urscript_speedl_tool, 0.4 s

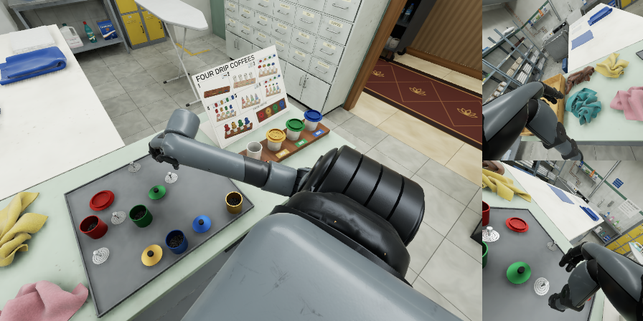R -246 548 450, -2 100 1, -84 -2 54, 57, tips 17 9 124, 27 83 124, 6 83 124, -13 40 67. L -586 295 -209, 0 100 0, 89 0 -46, 96, tips 17 13 122, 29 -106 123, 6 -107 125, -18 -107 121. Base. Head -52 50. Camera 659, 0 77 64, 100 0 0

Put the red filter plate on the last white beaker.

speedl(in_tool([0.193, 0.139, 0.024, 0.00, 0.02, -0.44]), a=5) # right
rq_move(103) # right
set_thumb([0.000, 0.000, 0.000]) # right
set_index([0.000, 0.000, 0.000]) # right
set_middle([0.000, 0.000, 0.000]) # right
set_ring([0.000, 0.000, 0.000]) # right
speedl(in_tool([0.000, 0.000, 0.000, 0.00, 0.00, 0.00]), a=5) # left
rq_move(0) # left
set_thumb([0.000, 0.000, 0.000]) # left
set_index([0.000, 0.000, 0.000]) # left
set_middle([0.000, 0.000, 0.000]) # left
set_ring([0.000, 0.000, 0.000]) # left
set_base([0.000, 0.000, 0.000])
set_head([0.00, 0.00])
